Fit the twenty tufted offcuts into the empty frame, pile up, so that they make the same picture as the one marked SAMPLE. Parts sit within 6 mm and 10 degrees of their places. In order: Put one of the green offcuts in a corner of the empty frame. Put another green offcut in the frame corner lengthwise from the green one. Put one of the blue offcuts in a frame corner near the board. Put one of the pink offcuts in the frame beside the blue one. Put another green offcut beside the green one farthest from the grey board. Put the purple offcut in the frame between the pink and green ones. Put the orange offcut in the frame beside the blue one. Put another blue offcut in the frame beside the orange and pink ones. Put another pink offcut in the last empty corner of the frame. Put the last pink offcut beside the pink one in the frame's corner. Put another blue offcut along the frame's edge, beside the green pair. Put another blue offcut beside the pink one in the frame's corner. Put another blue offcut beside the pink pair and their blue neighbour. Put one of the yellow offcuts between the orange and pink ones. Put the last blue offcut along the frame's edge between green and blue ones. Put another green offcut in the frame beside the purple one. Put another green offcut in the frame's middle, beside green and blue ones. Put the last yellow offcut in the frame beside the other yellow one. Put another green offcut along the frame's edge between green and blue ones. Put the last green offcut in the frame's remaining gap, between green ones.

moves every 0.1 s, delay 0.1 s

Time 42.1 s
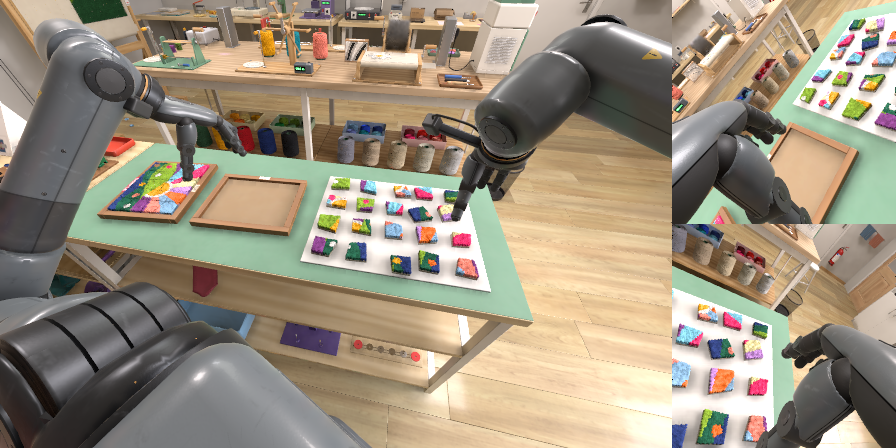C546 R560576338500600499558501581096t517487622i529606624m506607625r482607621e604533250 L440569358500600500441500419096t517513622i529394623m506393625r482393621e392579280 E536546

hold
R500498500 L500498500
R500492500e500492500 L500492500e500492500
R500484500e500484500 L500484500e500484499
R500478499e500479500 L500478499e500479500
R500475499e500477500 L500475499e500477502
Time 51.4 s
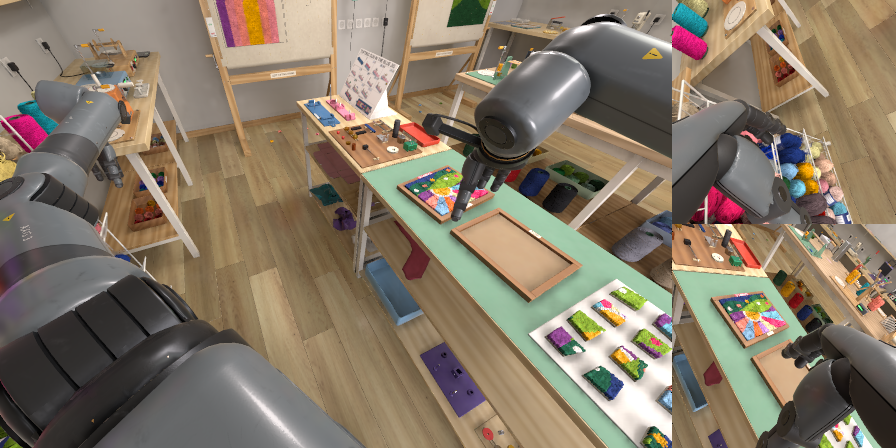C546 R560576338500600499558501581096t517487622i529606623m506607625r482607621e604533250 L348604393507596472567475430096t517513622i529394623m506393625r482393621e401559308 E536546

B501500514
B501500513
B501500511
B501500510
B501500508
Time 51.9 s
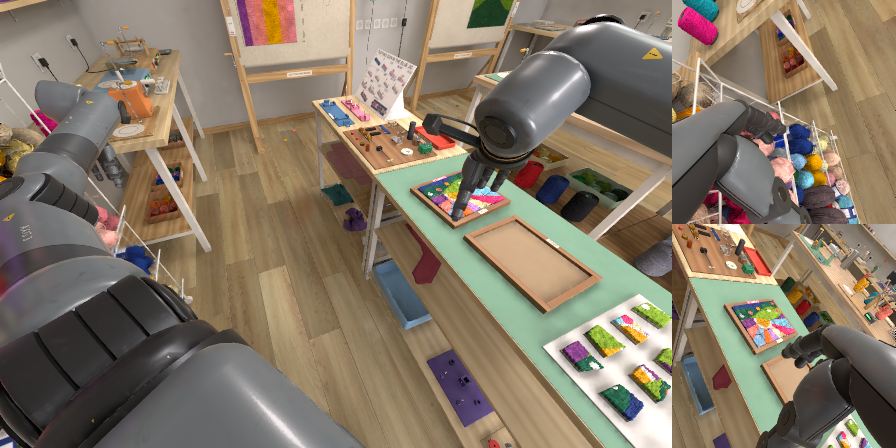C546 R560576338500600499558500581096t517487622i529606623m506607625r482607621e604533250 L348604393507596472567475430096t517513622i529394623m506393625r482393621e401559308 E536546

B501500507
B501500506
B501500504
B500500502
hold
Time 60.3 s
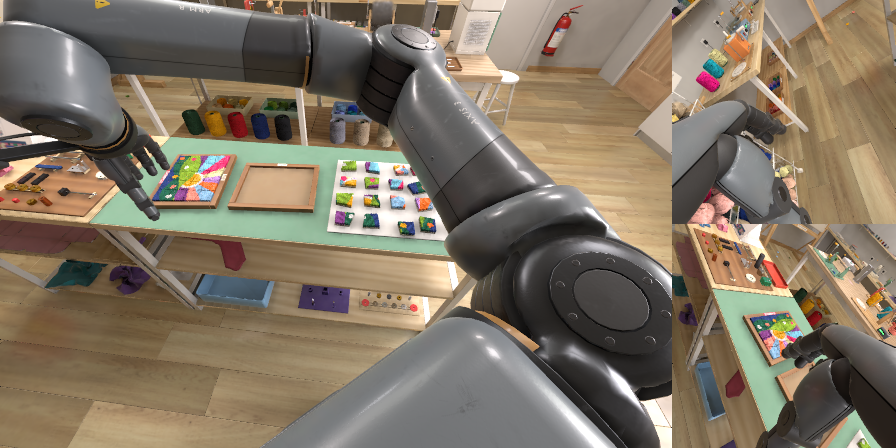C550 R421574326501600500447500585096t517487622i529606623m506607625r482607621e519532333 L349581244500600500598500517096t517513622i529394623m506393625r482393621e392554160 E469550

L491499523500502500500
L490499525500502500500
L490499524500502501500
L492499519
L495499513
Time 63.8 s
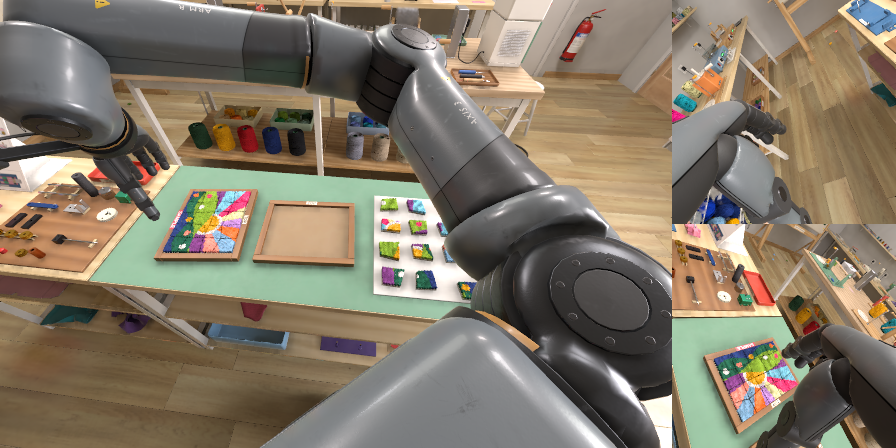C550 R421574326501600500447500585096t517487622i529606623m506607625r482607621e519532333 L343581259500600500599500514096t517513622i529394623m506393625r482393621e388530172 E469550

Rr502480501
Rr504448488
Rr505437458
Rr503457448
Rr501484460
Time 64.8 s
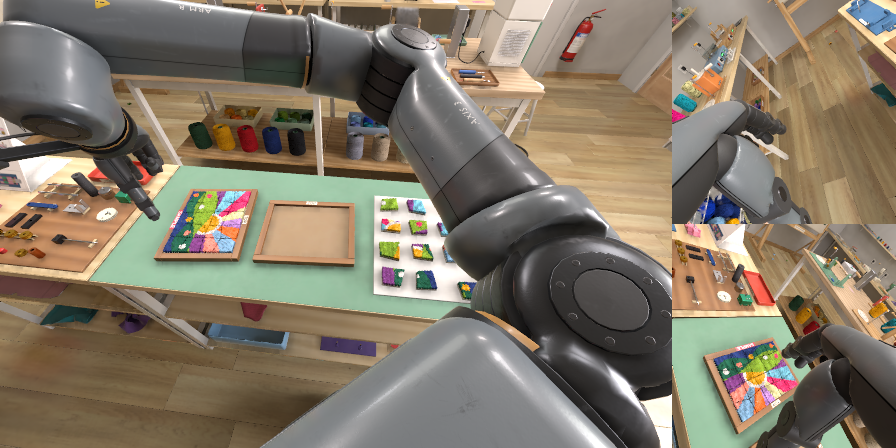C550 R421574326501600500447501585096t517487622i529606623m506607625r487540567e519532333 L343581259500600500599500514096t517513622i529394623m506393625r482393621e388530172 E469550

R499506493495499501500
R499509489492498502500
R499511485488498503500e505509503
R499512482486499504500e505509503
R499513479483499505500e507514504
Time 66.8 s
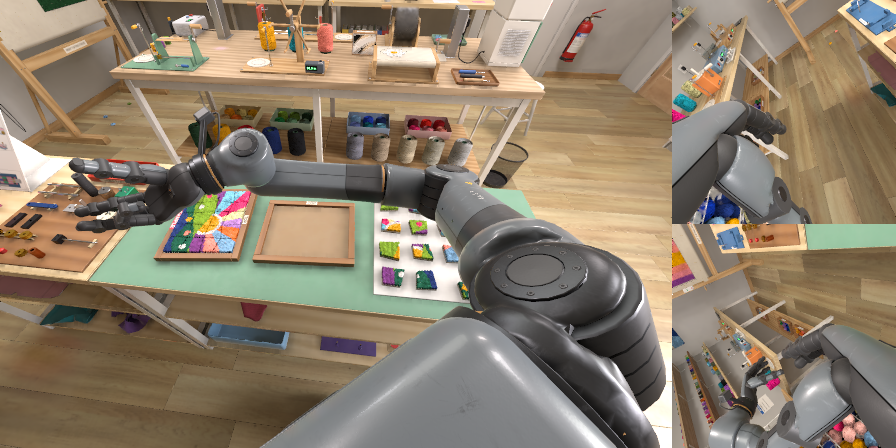C550 R416561309433454442443582500096t517487622i529606623m506607625r487540567e550579331 L343581259500600500599500514096t517513622i529394623m506393625r482393621e388530172 E469550

R522515569451525499500e528524481
R525515562453522500500e525518482
R525510551456518500500
R524502538459513501500
R521493528461509503500
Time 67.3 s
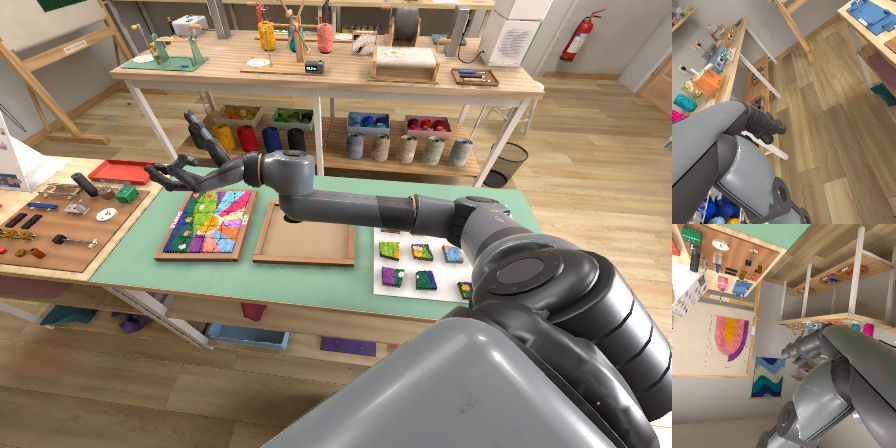C550 R428566349425443534434559454096t517487622i529606623m506607625r487540567e564589322 L343581259500600500599500514096t517513622i529394623m506393625r482393621e388530172 E469550

R518486520463506504500
R515483514464503505500e508500497
R514483510465500505500e506501497
R513485506465498503500e505499498
R513488505464497502500e505498499
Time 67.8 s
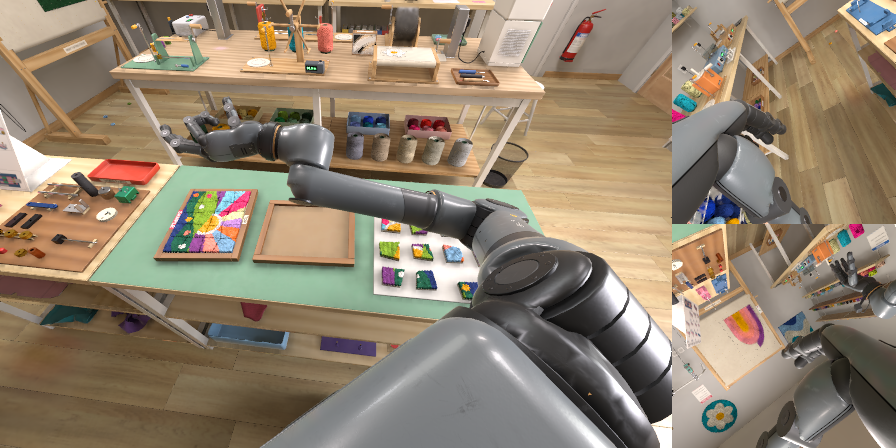C550 R438560360431476569428513432096t517487622i529606623m506607625r487540567e570589319 L343581259500600500599500514096t517513622i529394623m506393625r482393621e388530172 E469550

R514493503464496501500e506497499
R516497500464496500500e507497498
R518499497465495498500e509497497
R521505494467494495500e511497496
R529515492470494491500e517496492
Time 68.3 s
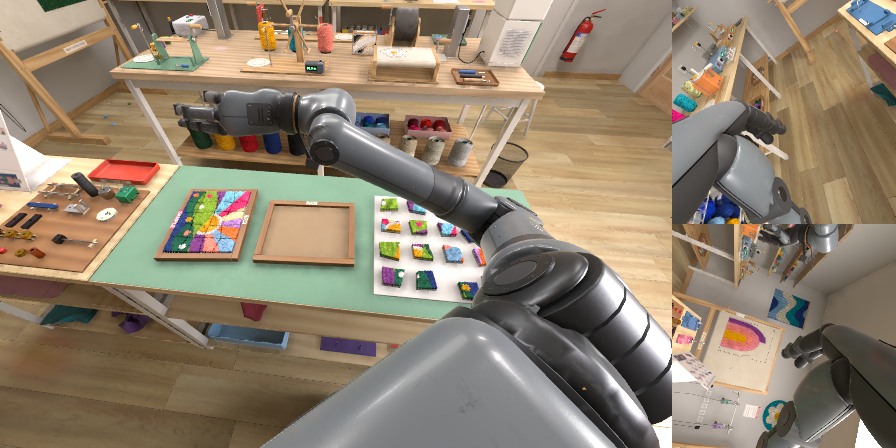C550 R447559360426524563433467434096t517487622i529606623m506607625r487540567e574588318 L343581259500600500599500514096t517513622i529394623m506393625r482393621e388530172 E469550

R542531493476495485500e526495486
R557550495485495477500e535493479
R566563498494495472500e537490475
R569565498500493471500e536486474
R570561495503491471500e532482476
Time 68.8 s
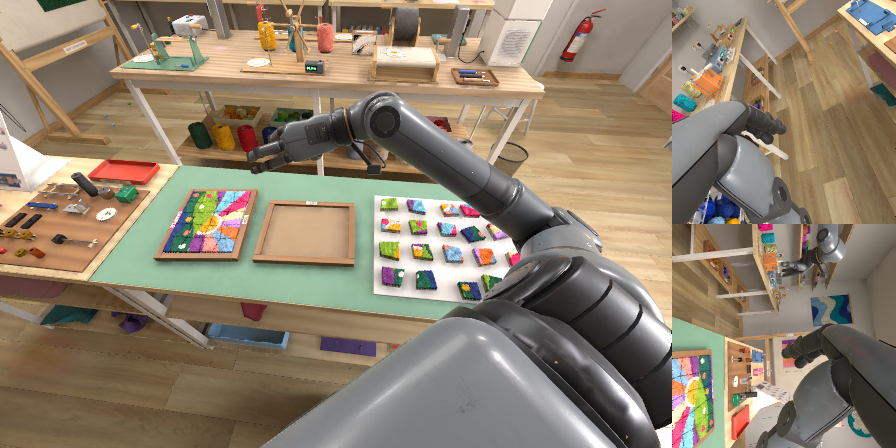C550 R476585356440567544426474438096t517487622i529606623m506607625r487540567e590585309 L343581259500600500599500514096t517513622i529394623m506393625r482393621e388531172 E469550

R569554491503489472500
R567547487501487473500
R565539483500486475500
R562531481498485478500e519475484
R557524480497484480500e515475488
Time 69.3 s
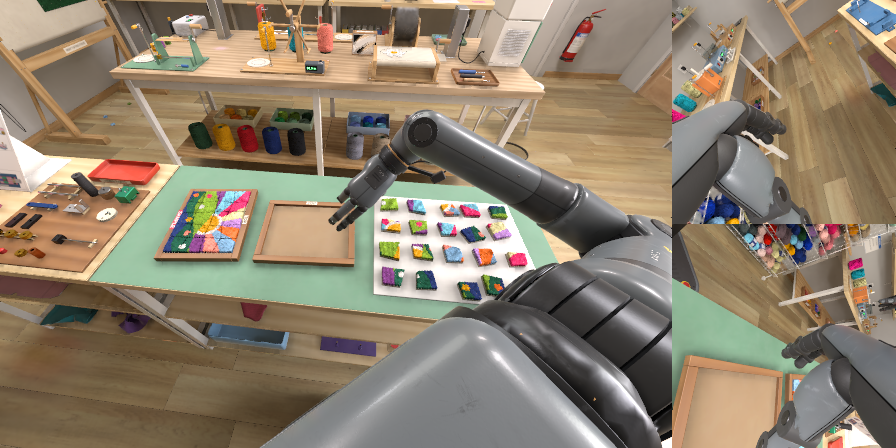C550 R514611348468588535440509421096t517487622i529606623m506607625r487540567e605575296 L343581259500600500599500514096t517513622i529394623m506393625r482393621e388530172 E469550

R553518479496483482500e512476490
R548513479494484484500e509479492
R543509480493485486500e507479494
R539506481493485488500e506480495
R535503482493486490500e505483495
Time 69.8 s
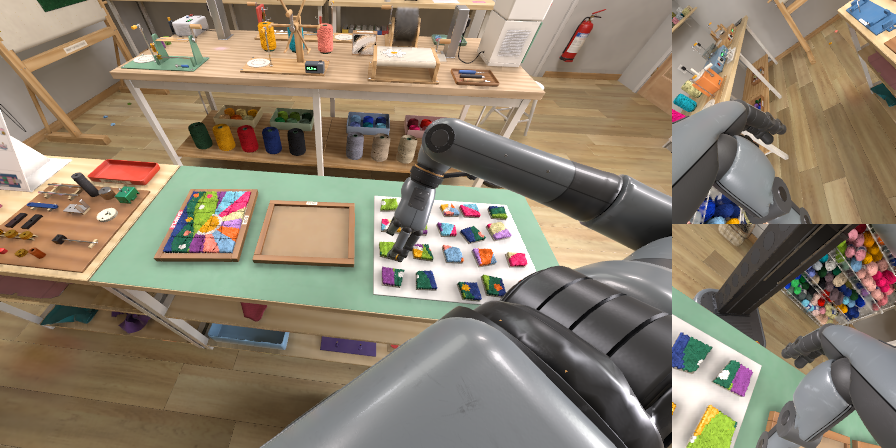C550 R541619336486597519470514406096t517487622i529606623m506607625r487540567e612563289 L343581259500600500599500514096t517513622i529394623m506393625r482393621e388530172 E469550

R530501484493488491500e503485497
R525499487493489493500e502485499
R521499489494491494500e501487500
R517499490495493495500e501490499
R513498492496494496500e500492500
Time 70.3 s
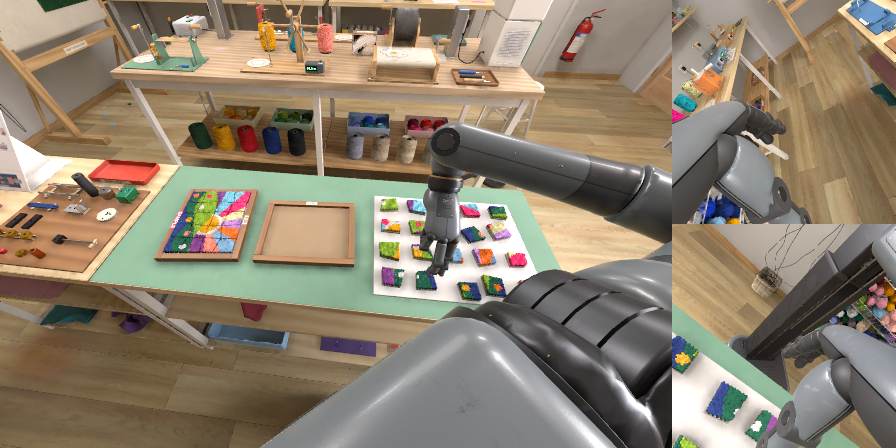C550 R556618328497600505492504400096t517487622i529606623m506607625r487540567e613556287 L343581259500600500599500514096t517513622i529394623m506393625r482393621e388530172 E469550

R510498494496495497500e500494501
R506499496e499496501
R503499499499499499500
hold
R500500500
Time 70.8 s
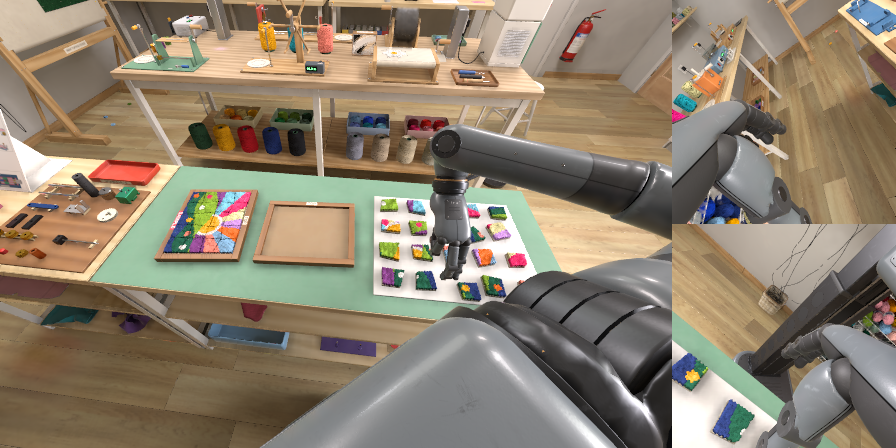C550 R560618325500600500498500400096t517487622i529606623m506607625r487540567e614553287 L343582259500600500599500514096t517513622i529394623m506393625r482393621e388530172 E469550

hold
hold
R500508500t500505501i500496501m500495500e499492505
R499517500t500510502i499490501m500489500e497484507
R499527500t500513502i499489501m500488500e495487511
R499536501500499501500t500512501i499489500m500488500e493490514
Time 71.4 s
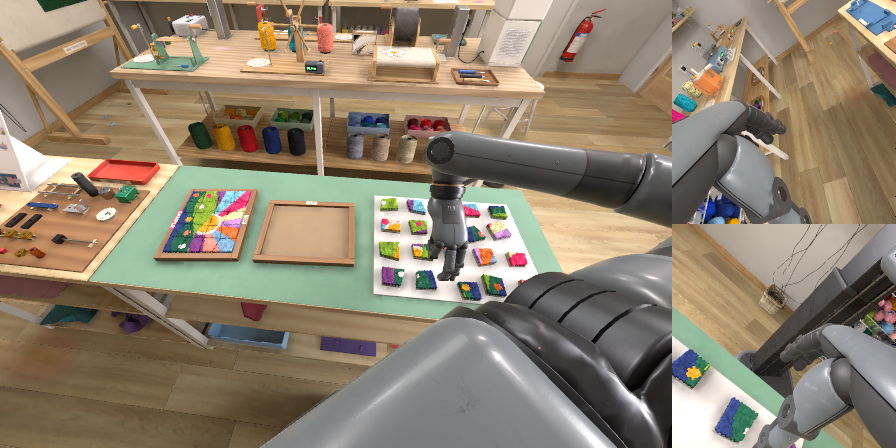C550 R560623325500600500498500400090t517493623i528598625m506600625r487540567e613549289 L343581259500600500599500514096t517513622i529394623m506393625r482393621e388531172 E469550

R501541501i500495500m500495500e494502513
R501539501i500496500m500496500e497517509
R499530500e498518505
R500521500t500495499i500499500m500499500 Le500501500
R500510499t500501500i500496500m500495500r500500499
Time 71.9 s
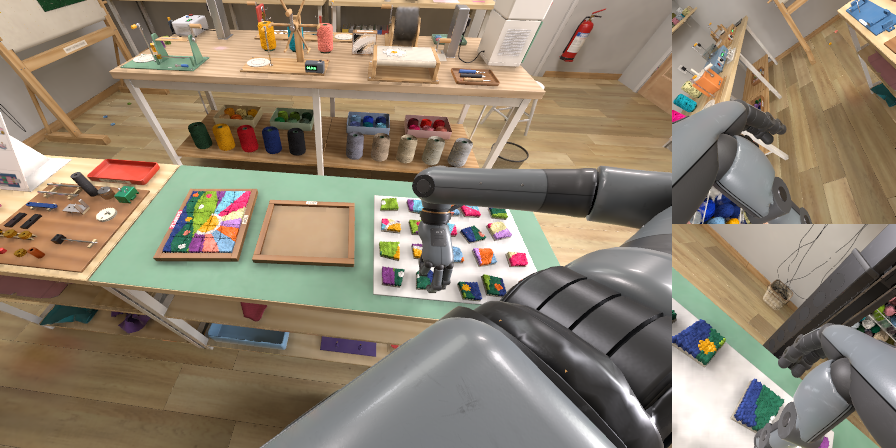C550 R560642325500600499499499400071t517503624i528590625m506591625r487540567e610551295 L343580259500600500599500514096t517513622i529394623m506393625r482393621e388530172 E469550

Rt500500499i500499500m500499500r500501500
Rt500503500i500498500m500498500
Rt500512500i500495500m500495499r500500498
R501501501t500501500i500499500m500499500r500499500
R503508504501501499500t500499500i500499500m500499500
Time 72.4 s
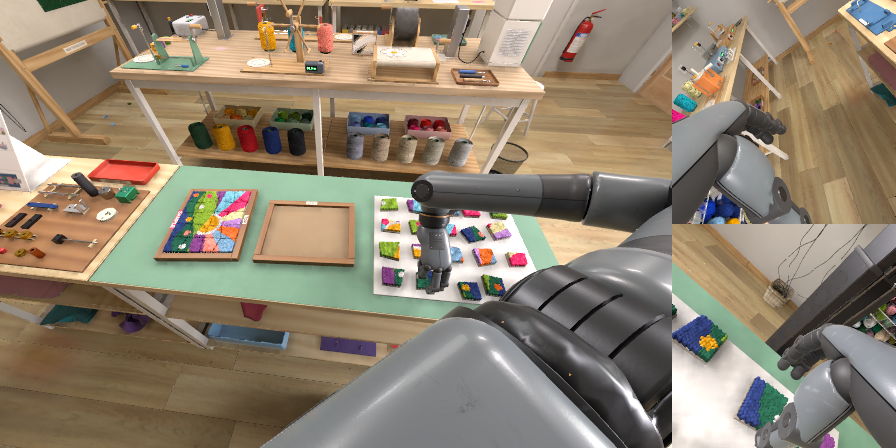C550 R560644325499600500499500400061t517508624i527586625m506586624r487541566e610554295 L343581259500600500599500514096t517513622i529394623m506393625r482393621e388530172 E469550

R504515505t500497499i500502500m500502500
R503515503i500501500m500501500
R502512502
R500506500
hold
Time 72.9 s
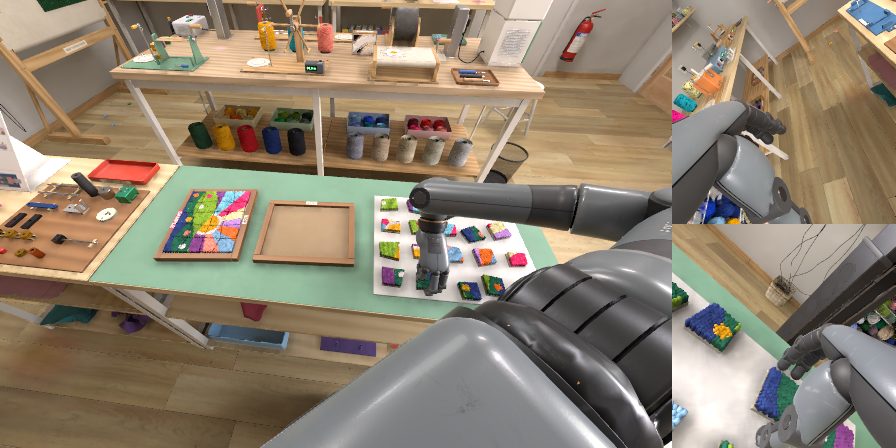C550 R561650327500600500498500400064t517506623i527587625m506587624r487540566e609559295 L343581259500600500599500514096t517513622i529394623m506393625r482393621e388530172 E469550

R500500499
hold
Rt500504500i500498500m500497500
Rt500509500i499492500m500492500
Rt500513500i499489500m500488500
Rt500512500i499488500m500488500
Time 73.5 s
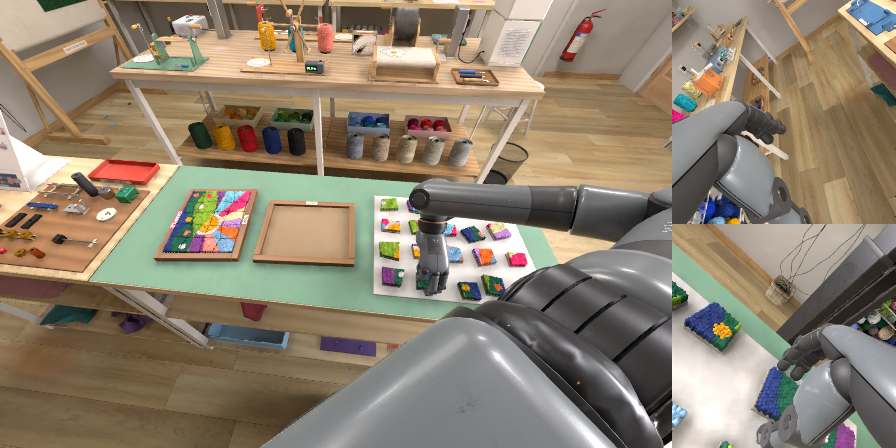C550 R561650327500600500498501400058t517510623i527584625m506584624r487540566e609560295 L343581259500600500599500514096t517513622i529394623m506393625r482393621e388530172 E469550

Rt500501500i500500499m500499500
Rt500505499i500500499m500500499r500501498
Rt501510499i500499500m500499499r500500497
Ri500497500m500497499
R500499500t500510499i500494500m500494499r500500497
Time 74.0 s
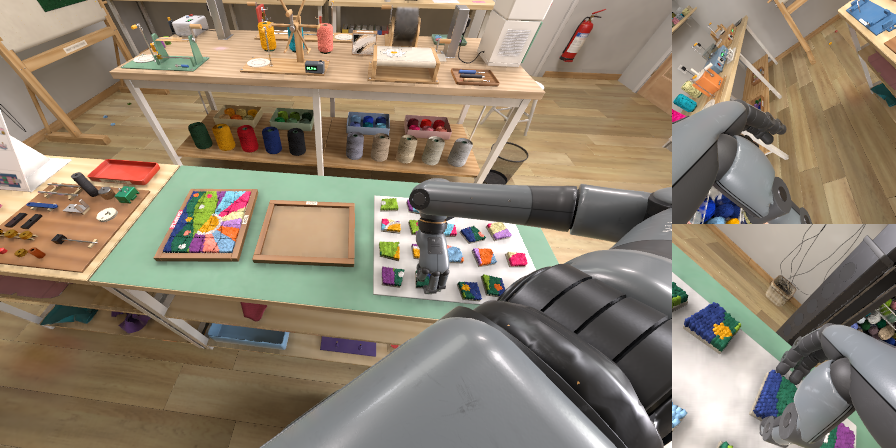C550 R561650327500600501498501400048t517515623i527580624m506580624r487540565e609559295 L343581259500600500599500514096t517513622i529394623m506393625r482393621e388530172 E469550

R500493500i499493499m500493499r500500497
R499487500500501500500t500510499r500500497
R494485502500504500500r500500497
R488486505500509500500t501511499m500495499
R480486508500517500500i500495500r500501497
